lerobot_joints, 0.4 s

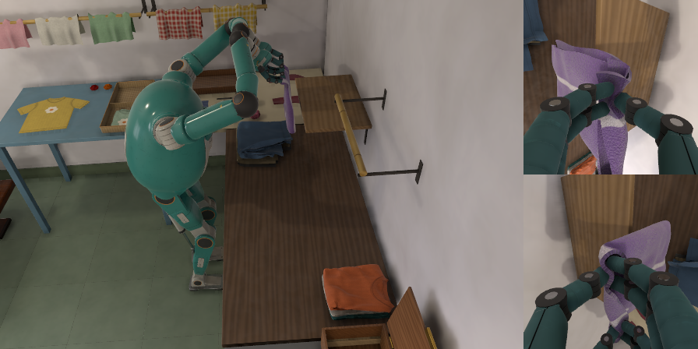R joints 121 43 -55 103 77 -108 -99, 473 -19 1275, 67 0 -74, -74 -1 -67, 0, tips 0 -8 145, 12 4 147, -12 4 147. L joints 116 59 -56 113 -99 101 78, 480 102 1249, 66 -1 -75, 75 1 66, 1, tips 0 12 144, 12 -5 146, -12 -8 144. Torso joints 471. Base. Camera 332 -1594 2170, 2 74 -67, 100 -7 -5
{"right_j1.pos": 121.1, "right_j2.pos": 43.1, "right_j3.pos": -54.6, "right_j4.pos": 103.0, "right_j5.pos": 76.8, "right_j6.pos": -107.8, "right_j7.pos": -99.0, "right_grip.pos": 0, "right_thumb_x.pos": 0.0, "right_thumb_y.pos": -8.0, "right_thumb_z.pos": 145.3, "right_index_x.pos": 11.5, "right_index_y.pos": 4.1, "right_index_z.pos": 147.1, "right_middle_x.pos": -11.5, "right_middle_y.pos": 4.0, "right_middle_z.pos": 147.2, "left_j1.pos": 115.8, "left_j2.pos": 59.0, "left_j3.pos": -55.7, "left_j4.pos": 113.3, "left_j5.pos": -99.3, "left_j6.pos": 100.9, "left_j7.pos": 78.2, "left_grip.pos": 1, "left_thumb_x.pos": 0.0, "left_thumb_y.pos": 11.8, "left_thumb_z.pos": 144.4, "left_index_x.pos": 11.5, "left_index_y.pos": -4.5, "left_index_z.pos": 146.0, "left_middle_x.pos": -11.5, "left_middle_y.pos": -8.0, "left_middle_z.pos": 144.2, "t1.pos": 471.3, "forward.pos": 0.0, "left.pos": 0.0, "turn_left.pos": 0.0}

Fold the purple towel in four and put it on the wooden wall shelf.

{"right_j1.pos": 121.1, "right_j2.pos": 43.1, "right_j3.pos": -54.7, "right_j4.pos": 102.8, "right_j5.pos": 76.7, "right_j6.pos": -107.8, "right_j7.pos": -99.1, "right_grip.pos": 0, "right_thumb_x.pos": 0.0, "right_thumb_y.pos": 9.5, "right_thumb_z.pos": 136.1, "right_index_x.pos": 11.5, "right_index_y.pos": -10.5, "right_index_z.pos": 139.8, "right_middle_x.pos": -11.5, "right_middle_y.pos": -11.5, "right_middle_z.pos": 139.2, "left_j1.pos": 115.8, "left_j2.pos": 59.0, "left_j3.pos": -55.8, "left_j4.pos": 113.2, "left_j5.pos": -99.4, "left_j6.pos": 100.9, "left_j7.pos": 78.1, "left_grip.pos": 0, "left_thumb_x.pos": 0.0, "left_thumb_y.pos": -2.2, "left_thumb_z.pos": 138.0, "left_index_x.pos": 11.5, "left_index_y.pos": 7.8, "left_index_z.pos": 139.9, "left_middle_x.pos": -11.5, "left_middle_y.pos": -1.5, "left_middle_z.pos": 141.7, "t1.pos": 471.3, "forward.pos": -0.2, "left.pos": -0.2, "turn_left.pos": 0.0}
